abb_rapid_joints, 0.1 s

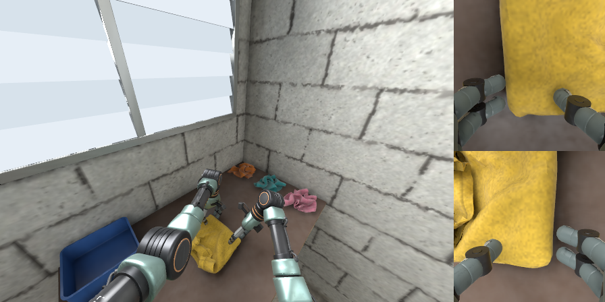R joints 27 -12 84 22 -110 58, 538 -39 48, -5 52 -85, 70 -59 -40, 53, tips 0 -36 146, 12 34 147, -12 34 146. L joints 58 -17 32 -11 -96 -31, 640 76 35, -6 6 -100, -70 71 9, 46, tips 0 32 145, 12 -31 146, -12 -31 147. Torso joints 719. Base. Head 0 28. Camera 146 0 669, 88 0 -47, 0 -100 0
T_ROB_R: MoveAbsJ [27.4,-11.6,83.7,22.3,-110.0,58.3], vmax, fine, tool0;
T_ROB_R: g_MoveTo 52.8;
T_ROB_R: Set_thumb [0.0,-35.5,145.8];
T_ROB_R: Set_index [11.5,34.4,146.7];
T_ROB_R: Set_middle [-11.5,34.3,146.5];
T_ROB_L: MoveAbsJ [58.3,-16.9,31.9,-11.4,-95.7,-31.0], vmax, fine, tool0;
T_ROB_L: g_MoveTo 46.4;
T_ROB_L: Set_thumb [0.0,32.3,145.1];
T_ROB_L: Set_index [11.5,-30.9,146.5];
T_ROB_L: Set_middle [-11.5,-31.5,146.5];
Set_torso [719.3];
Set_base [0.0,0.0,0.0];
Set_head [0.0,27.9];

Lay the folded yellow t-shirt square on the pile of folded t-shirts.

T_ROB_R: MoveAbsJ [27.3,-11.8,83.4,22.1,-109.6,58.1], vmax, fine, tool0;
T_ROB_R: g_MoveTo 53.3;
T_ROB_R: Set_thumb [0.0,-35.8,145.8];
T_ROB_R: Set_index [11.5,34.7,146.8];
T_ROB_R: Set_middle [-11.5,34.7,146.5];
T_ROB_L: MoveAbsJ [58.6,-16.9,30.9,-11.3,-94.9,-30.9], vmax, fine, tool0;
T_ROB_L: g_MoveTo 46.7;
T_ROB_L: Set_thumb [0.0,32.5,145.1];
T_ROB_L: Set_index [11.5,-31.1,146.5];
T_ROB_L: Set_middle [-11.5,-31.0,146.5];
Set_base [-0.1,0.1,0.0];
Set_head [0.0,28.1];
